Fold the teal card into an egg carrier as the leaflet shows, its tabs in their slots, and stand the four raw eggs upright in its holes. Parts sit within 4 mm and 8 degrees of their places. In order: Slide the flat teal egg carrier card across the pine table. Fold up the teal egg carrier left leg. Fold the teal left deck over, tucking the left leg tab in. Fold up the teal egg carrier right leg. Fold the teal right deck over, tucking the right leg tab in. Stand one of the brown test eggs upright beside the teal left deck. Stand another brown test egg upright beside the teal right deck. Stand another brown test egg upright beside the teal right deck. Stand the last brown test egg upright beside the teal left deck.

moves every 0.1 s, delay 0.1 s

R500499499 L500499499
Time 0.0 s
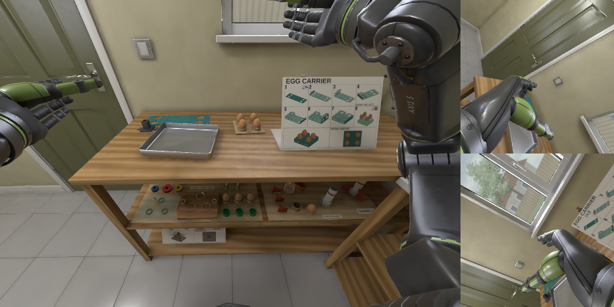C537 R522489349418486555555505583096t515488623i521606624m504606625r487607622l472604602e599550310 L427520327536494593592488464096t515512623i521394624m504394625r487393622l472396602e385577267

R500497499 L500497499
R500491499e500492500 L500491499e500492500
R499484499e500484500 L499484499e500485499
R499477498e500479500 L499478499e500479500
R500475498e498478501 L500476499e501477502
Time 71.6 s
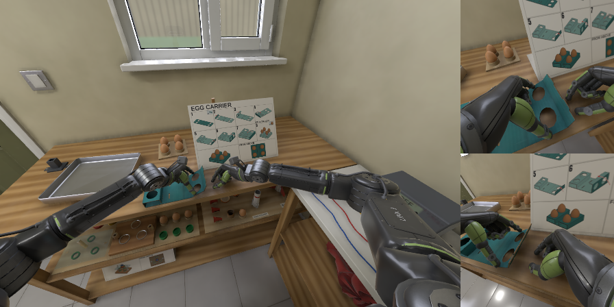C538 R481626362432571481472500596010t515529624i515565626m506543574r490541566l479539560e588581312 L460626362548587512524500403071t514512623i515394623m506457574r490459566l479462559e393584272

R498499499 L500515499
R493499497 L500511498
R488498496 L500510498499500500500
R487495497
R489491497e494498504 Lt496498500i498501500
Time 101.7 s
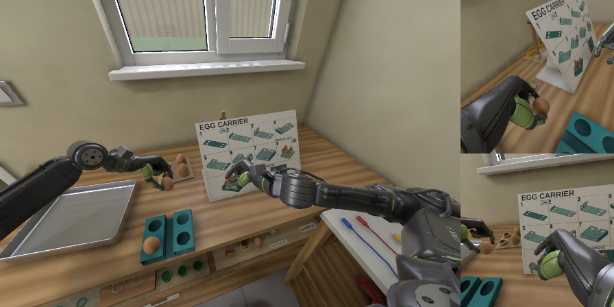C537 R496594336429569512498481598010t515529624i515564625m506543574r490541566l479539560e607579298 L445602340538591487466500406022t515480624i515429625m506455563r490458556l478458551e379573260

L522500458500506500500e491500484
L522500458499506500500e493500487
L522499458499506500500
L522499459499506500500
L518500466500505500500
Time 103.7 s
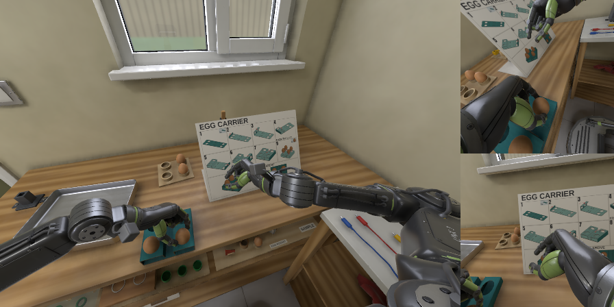C537 R496594336429569512498481598010t515529624i515564625m506543574r490541566l479539560e607578298 L463618306537592484450505413023t515480624i515429625m506455563r490458556l478458551e373580245

hold
L500499499500500500500
hold
hold
hold
L500499499
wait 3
Lt500492499i501508499r500499500
Lt500498500i500502500r500499500
Lt500501500i500499500r500501500
Lt500503500i500497500r500501500
Lt500505500i500494500m500500501
Lt500506500i500493500m500501505r500501502l500500503
Lt500502500i500496500m500500506r500501506l500501504
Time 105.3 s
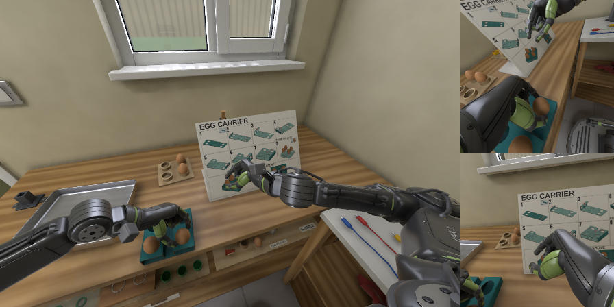C537 R496594336429569512498481598010t515529624i515564625m506543574r490541566l479539560e607578298 L463618306537592484450505413029t515484624i515424626m506455563r490458556l478458551e373580245

Lm500500506l501503506
L500496499t500502500i501497500m500500506l500502503
L500485499m500501505r500500502
L500475502500499500500i500497500r500500502l500500502
L497474511499497500500m500500502
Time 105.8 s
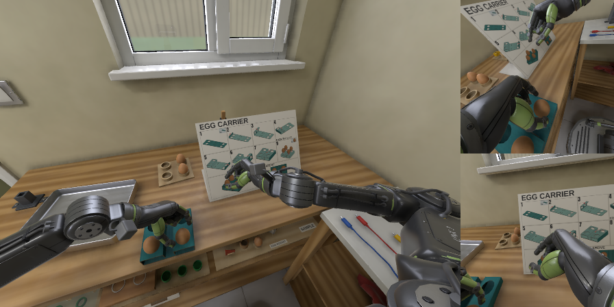C537 R496594336429569512498481598010t515529624i515564625m506543574r490541566l479539560e607578298 L463613306537592484451505413035t515487624i515419626m506457573r491459563l478460556e373579245

L494478522499495500500r500500503l501501503
L490487537500492500500l501500501
L487496546500490499500l501500501
L486499550499489499500
L486499551499488500500
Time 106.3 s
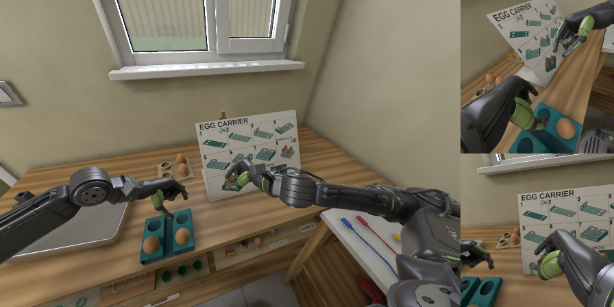C537 R496594336429569512498481598010t515529624i515564625m506543574r490541566l479539560e607578298 L458606324540591488463503407036t515488624i515418626m506456574r491459566l479461559e376576253

L486498550500488500500e514497524
L486498550500488500500e515495524
L486499550500488500500e517496525
L486500550500488500500e520497526
L486499551500488500500e522496526
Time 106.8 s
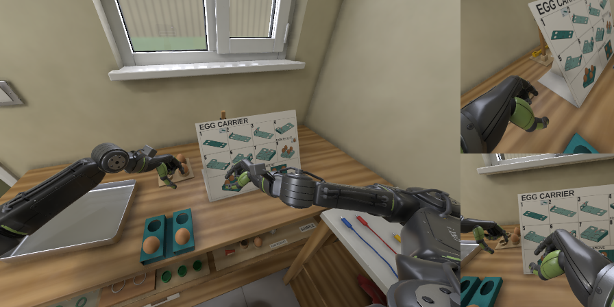C537 R496594336429569512498481598010t515529624i515564625m506543574r490541566l479539560e607578298 L450606353542591494484501401036t515488624i515418626m506456574r491459566l479461560e384575266

L486498551500488500500
L486499550500489500500
L486499549500489500500
L487499547500489500500
L488500543500490501500
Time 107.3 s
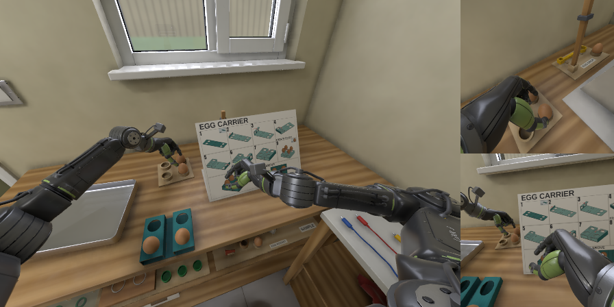C538 R496594336429569512498481598010t515529624i515564625m506543574r490541566l479539560e607578298 L443606381543590501505499400036t515488624i515418626m506456574r491459566l479461560e399572281

L490503535501492501500
L492507526
L495507514501498501500
hold
hold
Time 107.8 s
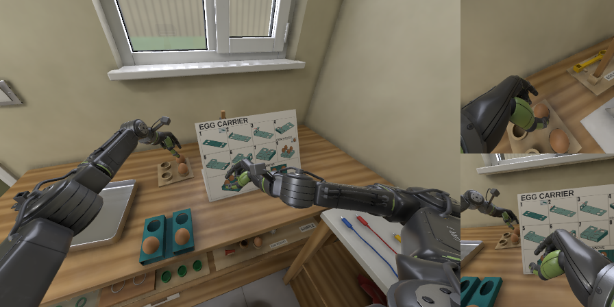C538 R496594336429569512498481598010t515529624i515564625m506543574r490541566l479539560e607578298 L439609396542591505514499401036t515488624i515418626m506456574r491459566l479461560e420566292

hold
hold
hold
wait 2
L499499497
hold
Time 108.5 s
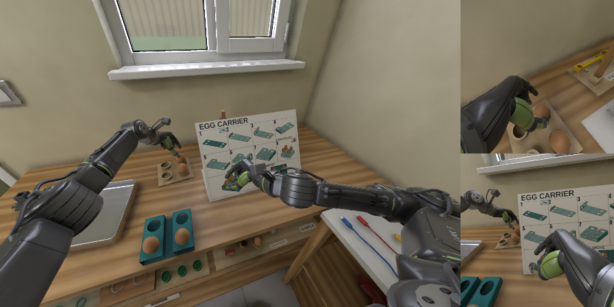C538 R496594336429569512498481598010t515529624i515564625m506543574r490541566l479539560e607578298 L439609396541591506515500401036t515488624i515418626m506456574r491459566l479461560e420566292

hold
hold
L500505499
L499511499500499499500
L499514498
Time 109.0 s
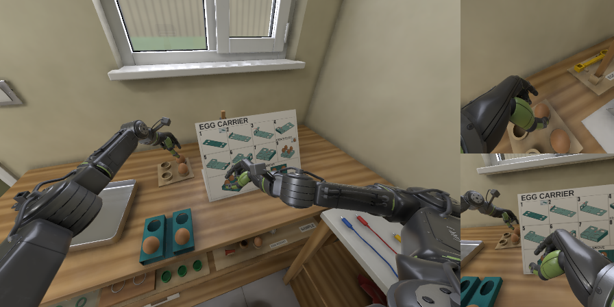C538 R496594336429569512498481598010t515529624i515564625m506543574r490541566l479539560e607578298 L439610396541591506515500401036t515488624i515418626m506456574r491459566l479461560e420567292

L499514498501500500500t500495500i500504500
L499514498
L499511498i500505500
L500505498t500496500i500505500
L500501498t500496500i500506500
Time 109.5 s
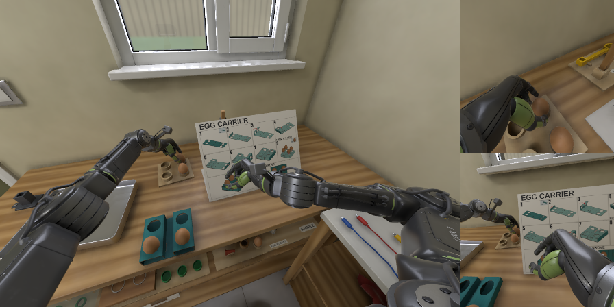C538 R496594336429569512498481598010t515529624i515564625m506543574r490541566l479539560e607578298 L439618396542591506515500401030t515484624i515422626m506456574r491459566l479461560e422571292

Li500506500
Lt500496500i500506500
Lt499499500i500503500
Lt500494499i501507498m500500499r500500499l500500499
Lt500490498i501511497m500500497r499500497l500500497
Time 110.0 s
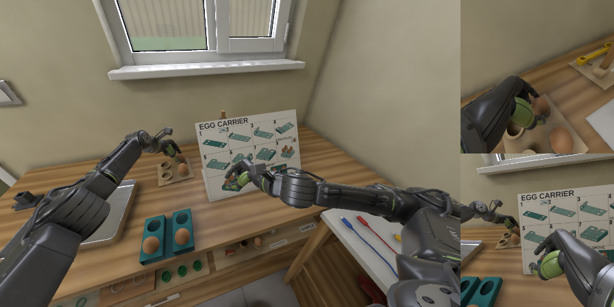C538 R496594336429569512498481598010t515529624i515564625m506543574r490541566l479539560e607578298 L439618396542591507515500401024t515481625i515427626m506456574r491459566l479461560e422571292

Lt501488498i502512497
L500497498t501488498i501512498m500500497r500500497l501500497
L499487498t501488498m500500497r500500497
L499475498m500500497l501500498
L499468498m500500497r500500497l500500498
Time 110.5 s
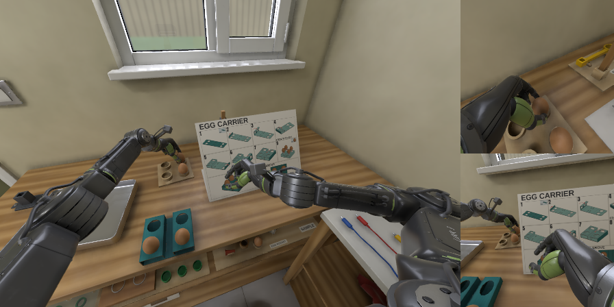C538 R496594336429569512498481598010t515529624i515564625m506543574r490541566l479539560e607578298 L439615396542591506515500401023t515480624i515429625m507456570r490460561l479460556e421570292

L500466496
L503472486500503500500m500500497r500499497l500500498e476492491
L506480475500506500500
L508490463500508499500m500500497r500499498l500499498
L511496455500510499500
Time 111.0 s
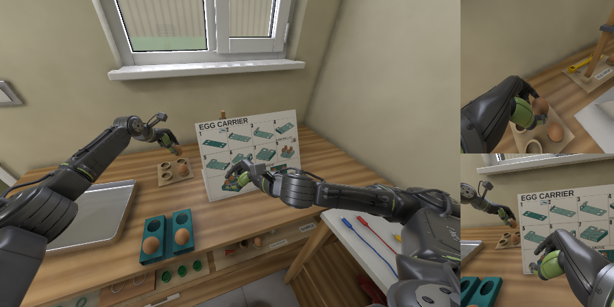C538 R496594336429569512498481598010t515529624i515564625m506543574r490541566l479539560e607578298 L441602389542591504510500400023t515480624i515429625m507456566r490459558l479460553e410566288

L512499451500511500500
L513499452500511500500m500499498r499499499l500499499e471508477
L513499452499512499500e474504477
L513499452499512499500e478506478
L513499452500512500500e480507477
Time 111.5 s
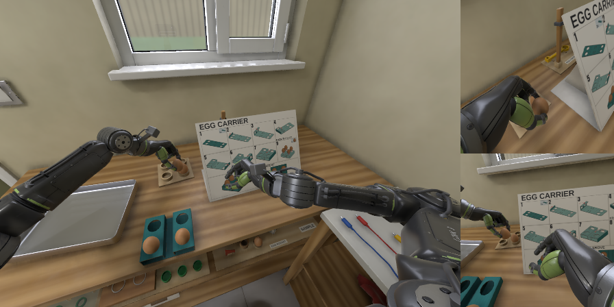C538 R496594336429569512498481598010t515529624i515564625m506543574r490541566l479539560e607578298 L447601363542591496489500401023t515480624i515429625m507455563r490458556l478459551e391571275

L513499453500511500500e482505478
L514499452500511499500e484504479
L514500452499512499500e486503480
L513499454499512500500
L513499454500511500500
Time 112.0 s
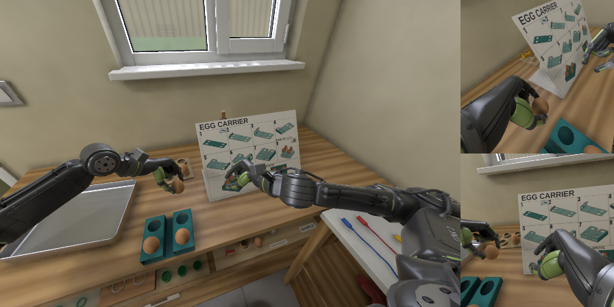C537 R496594336429569512498481598010t515529624i515564625m506543574r490541566l479539560e607579298 L455602337540591487469500405023t515480624i515429625m507455562r490458556l478459551e381574262

L511499461500509500500
L508499470499507499500
L505499482499505499500
L502499494500502500500
hold
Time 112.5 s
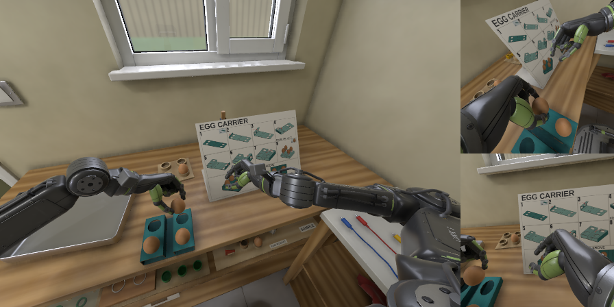C537 R496594336429569512498481598010t515529624i515564625m506543574r490541566l479539560e607579298 L459602321539590482457500410023t515480624i515429625m507455562r490458556l478459551e376575255

hold
hold
hold
L499507499502500499500
L498517499504500498500
L497523499504500498500
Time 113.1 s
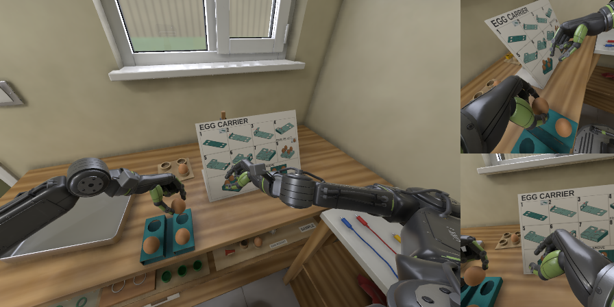C537 R496594336429569512498481598010t515529624i515564625m506543574r490541566l479539560e607579298 L459603321539590483457501410023t515480624i515429625m507455562r490458556l478459551e376576254

L498525499
L499522500501500499500
L500517500
L500513499
L500510499
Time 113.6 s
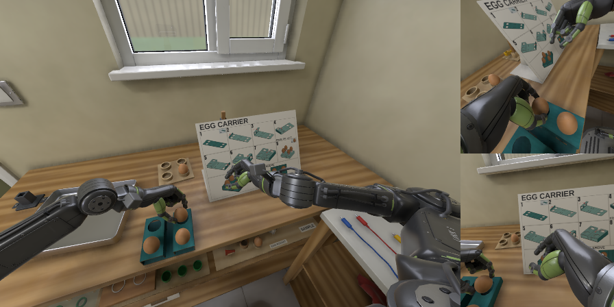C537 R496594336429569512498481598010t515529624i515564625m506543574r490541566l479539560e607579298 L458615321541590486457506410023t515480624i515429625m507455562r490458556l478459551e376582250

hold
L500500499
hold
hold
L500501499
L500502499
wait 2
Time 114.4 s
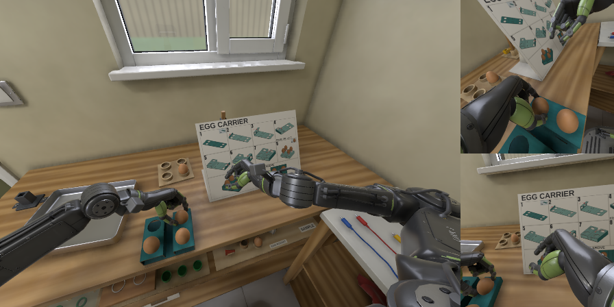C537 R496594336429569512498481598010t515529624i515564625m506543574r490541566l479539560e607579299 L458618321541590486457506410023t516480624i515429625m507455562r490458556l478459551e376583250

L500499499
hold
hold
hold
L500499499
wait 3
Lt500491499i501508499
Lt500497500i500502500
Lt500501500i500499500
Lt500503500i500497500
Lt500505500i500494500m500500501
Lt499505500i500493500m500501505r500501504l501502503
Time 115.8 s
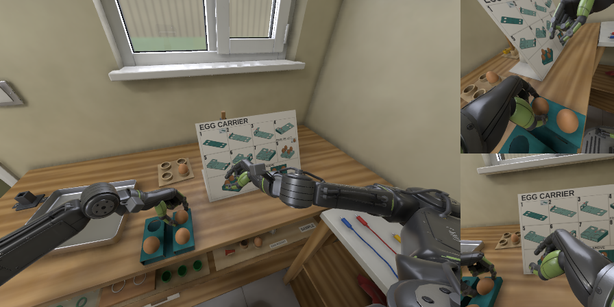C537 R496594336429569512498481598010t515529624i515564625m506543574r490541566l479539560e607579298 L458618321541590486457506410027t516483625i515426626m507455562r490458556l478459551e376583250

Lt499502500i500496500m500502507l501502506
Lm500502508r500501507l500501504
L500496499t500502500i500497500m500500506l500500502
L500486499m500499504r500501504l500500502
L500476500r500500502
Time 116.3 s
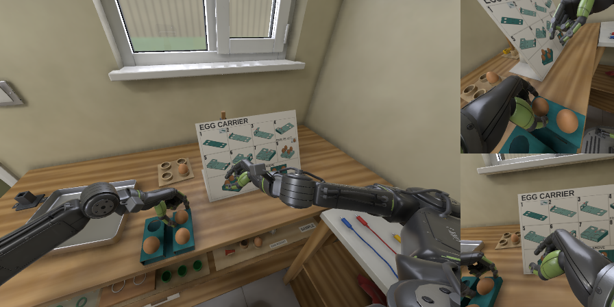C537 R496594336429569512498481598010t515529624i515564625m506543574r490541566l479539560e607579298 L458617321541590486457506410033t515487625i515420626m507457572r490459564l478460556e376583250

L499473506500499501500m500500502r500500502
L497476514500497501500l501500502
L494485528499494500500
L490494541499492500500
L489498545499492500500
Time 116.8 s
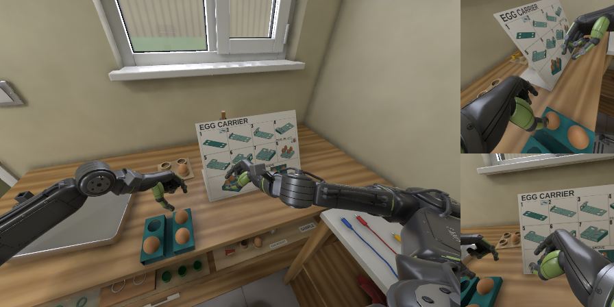C537 R496594336429569512498481598010t515529624i515564625m506543574r490541566l479539560e607579299 L456606331541590488463505407035t515488625i515418626m507457574r490460566l479461559e378579256

L489498545499491500500
L490499544499491501500
L490499545499491501500e518492525
L489499545500491501500
L489498545500491501500
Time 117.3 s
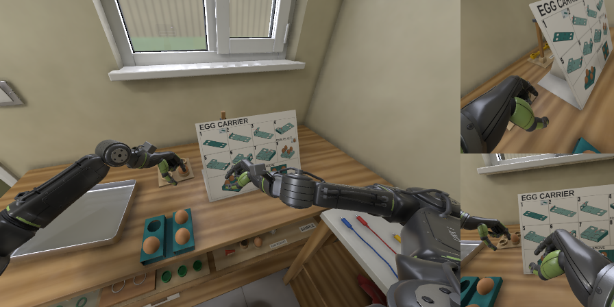C537 R496594336429569512498481598010t515529624i515564625m506543574r490541566l479539560e607579298 L450606356542590492478501402035t515488625i515418626m507457574r490460566l479461559e387577269

L489499544499492501500
L490500540500493500500
L493504529501495500500
L495507518501497501500
L497505508
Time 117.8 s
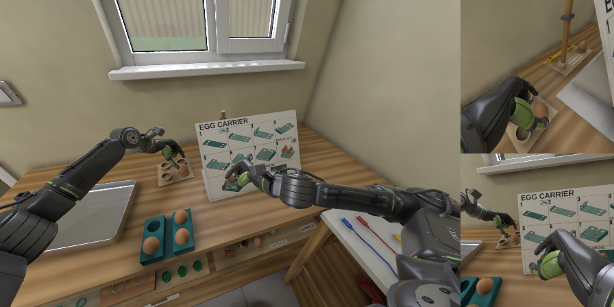C538 R496594336429569512498481598010t515529624i515564625m506543574r490541566l479539560e607579298 L446608377542590495490500401035t515488625i515418626m507457574r490460566l479461559e400574281

hold
hold
L499499499
hold
hold
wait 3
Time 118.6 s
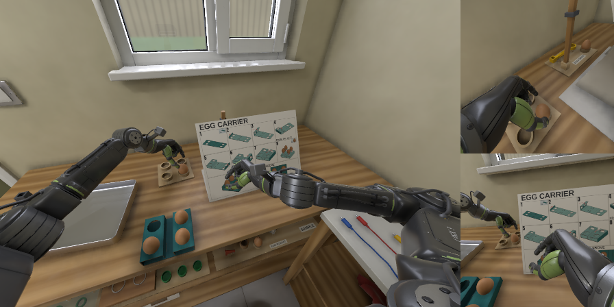C538 R496594336429569512498481598010t515529624i515564625m506543574r490541566l479539560e607578298 L445609379542591496490500400035t515488625i515418626m507457574r490460566l479461559e403574283

L499498499
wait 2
L500500499
L500506499
L501513499499500499500
L501516499
L500516499t500495500i500505500
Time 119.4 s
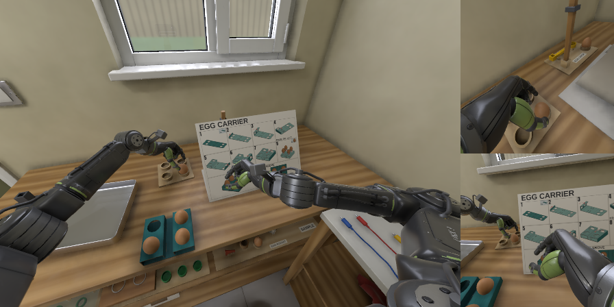C538 R496594336429569512498481598010t515529624i515564625m506543574r490541566l479539560e607578298 L446613379543590496490500400035t515488625i515418626m507457574r490460566l479461559e403575283

L500514499
L500511499i500505500
L500506498t500496500i500506500
Lt500496500i500507500
L499499499t500496500i500507500
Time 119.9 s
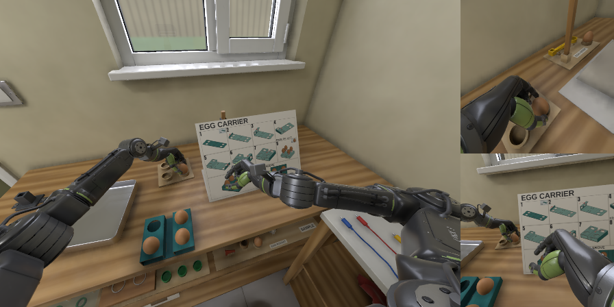C538 R496594336429569512498481598010t515529624i515564625m506543574r490541566l479539560e607578298 L446619379543590495490500400026t515482625i515426626m507457574r490460566l479461559e405579283

Lt500495500i500502500
Lt500496499i501506499m500500499
Lt500492498i501510498m500500497r500500498l500500498
Lt501488498i502514497r500500497
Lm500500497l501500497
L499497498t500487498m500500497r500500497
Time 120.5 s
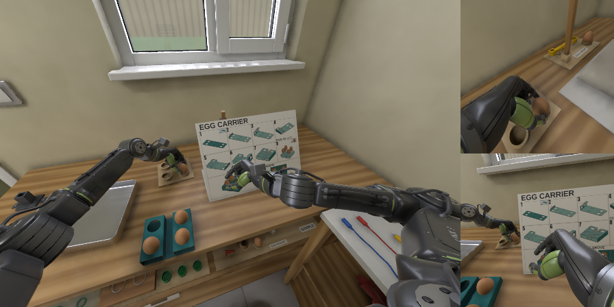C538 R496594336429569512498481598010t515529624i515564625m506543574r490541566l479539560e607578298 L446619379543590496490500400023t515481624i515429626m507457572r490460564l478461558e405579283

L499487498i501513497m500500497r500500497l501499498
L500476499m500500497l500500498e497487502
L500470499t501487498m500500497r500500497l500500498e497483504
L500469496
L498473486500502500500m500500497r500499497l500499498
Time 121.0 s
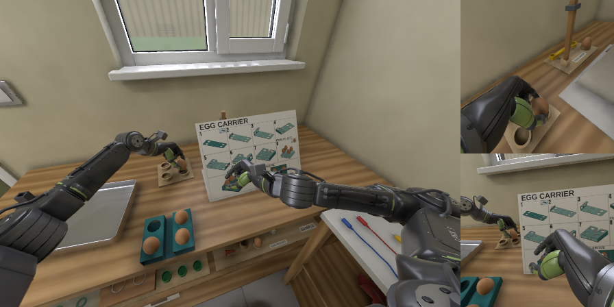C538 R496594336429569512498481598010t515529624i515564625m506543574r490541566l479539560e607579298 L446611379542590496490500400023t515480625i515429626m507457567r490460561l479460554e403574283

L496479474500505500500
L494488462500506500500
L493495455500507500500m500499498r500499498l500499498
L493499453500508500500
L494499453500508500500e473504469
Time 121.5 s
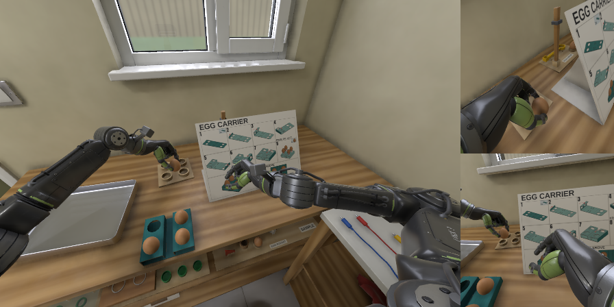C538 R496594336429569512498481598010t515529624i515564625m506543574r490541566l479539560e607578298 L444602364541591492482500402023t515480625i515429626m507456564r490459557l478459552e391573274

L495499452499508499500m500499499r500499499e475501469
L495500452499508499500e477501468
L494500453500508500500
L494500452500508500500
L495499453499508500500
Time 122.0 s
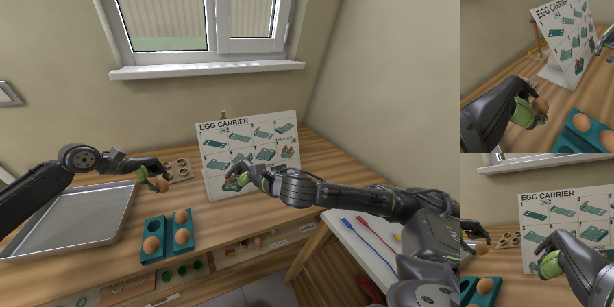C537 R496594336429569512498481598010t515529624i515564625m506543574r490541566l479539560e607578298 L440602338540591487468500405023t515480625i515429626m507455562r490458556l478458551e377575256

L495499455499508500500
L496499463499506499500
L497499473500505499500
L498500485500503500500
hold
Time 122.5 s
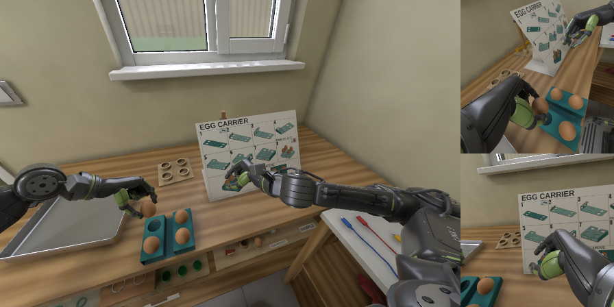C537 R496594336429569512498481598010t515529624i515564625m506543574r490541566l479539560e607579299 L438602317539591482457500410023t515480625i515429626m507455562r490458556l478458551e370574240

hold
hold
hold
L501508498501500500500
L501518497503500501500
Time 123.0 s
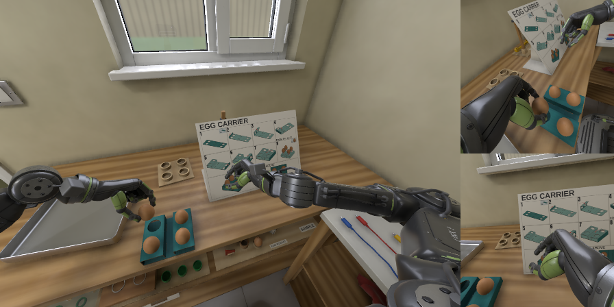C537 R496594336429569512498481598010t515529624i515564625m506543574r490541566l479539560e607579298 L437602315538590481457500410023t515480625i515429626m507455562r490458556l478458551e370574239

L501524497503500501500
L501524498
L501521499501500500500
L500516499
L500512499
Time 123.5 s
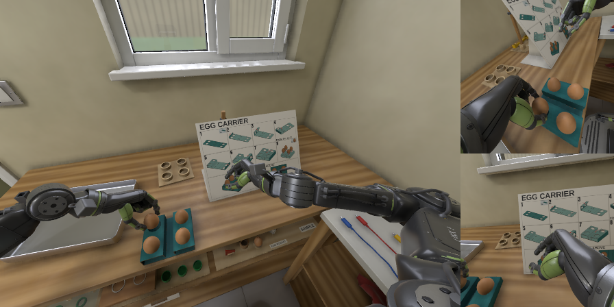C537 R496594336429569512498481598010t515529624i515564625m506543574r490541566l479539560e607579298 L438614315538591484456503410023t515480625i515429626m507455562r490458556l478458551e370578236

L500510499
hold
L500501499
hold
hold
L500499499500500500500
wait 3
